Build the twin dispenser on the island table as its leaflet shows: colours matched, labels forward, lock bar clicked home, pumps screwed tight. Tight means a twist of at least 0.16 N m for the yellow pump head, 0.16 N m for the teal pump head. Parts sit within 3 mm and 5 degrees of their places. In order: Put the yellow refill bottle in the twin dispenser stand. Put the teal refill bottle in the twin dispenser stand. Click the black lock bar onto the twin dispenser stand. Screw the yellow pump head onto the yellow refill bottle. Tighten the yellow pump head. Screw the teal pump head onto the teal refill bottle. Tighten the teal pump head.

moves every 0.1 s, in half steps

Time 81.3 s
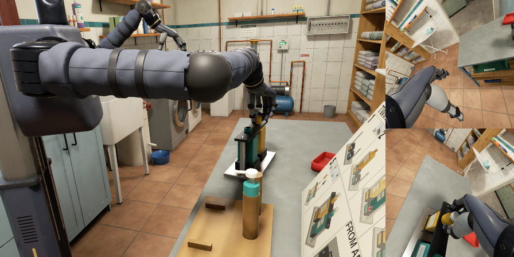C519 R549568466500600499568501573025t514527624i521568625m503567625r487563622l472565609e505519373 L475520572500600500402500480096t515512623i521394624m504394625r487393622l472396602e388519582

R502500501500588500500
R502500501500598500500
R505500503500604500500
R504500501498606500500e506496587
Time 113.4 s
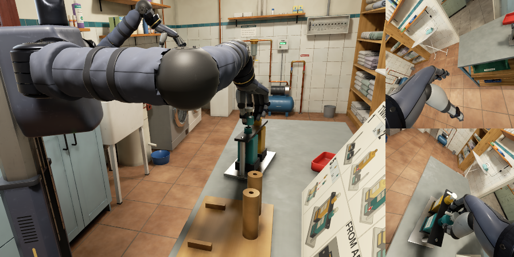C519 R538563447501600500559499580025t515527624i521566625m504568625r487562621l472564610e497516351 L475520573500600500402500480096t515512623i521394624m504394625r487393622l472396602e388519582

hold
hold
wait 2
R498498500
Rt499509498i499495499m501495499
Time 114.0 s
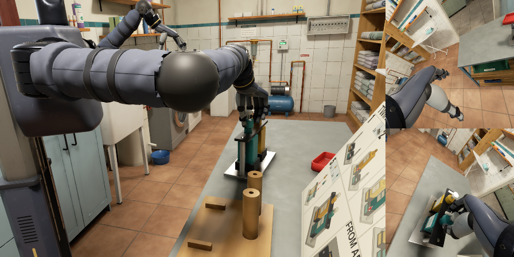C519 R538564447501600500560499580025t515527624i521566625m504568625r487562621l472564610e497517351 L475520573500600500402500480096t515512623i521394624m504394625r487393622l472396602e388519582

hold
hold
R498500500499502496500
R496502499498502492500
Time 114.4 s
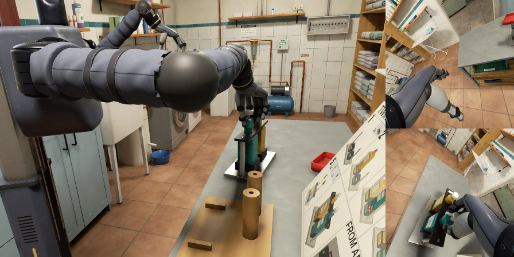C519 R538564447503600500560498580025t514527624i521566625m504568626r487562621l472564610e497517351 L475520573500600500402500480096t515512623i521394624m504394625r487393622l472396602e388519582

R494504499498500492500
R498504499501500494500
hold
R502502500
